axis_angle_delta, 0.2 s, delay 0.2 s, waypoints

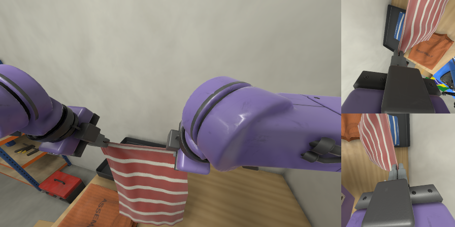R 353 -23 1334, 54 17 -82, 84 -14 52, 6. L 384 198 1336, 52 -9 -85, -84 14 -53, 2. Base. Head 0 30. Camera 145 1 1571, 86 0 -50, 0 -100 0

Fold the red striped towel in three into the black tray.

right position: -0.4 0.0 0.1; rotation: 0.08 -0.43 0.90 0.6; gripper: 0.4
left position: -0.4 0.0 0.2; rotation: 0.16 -0.99 -0.02 0.8; gripper: 0.0
base: 2.4 -0.1 -5.3
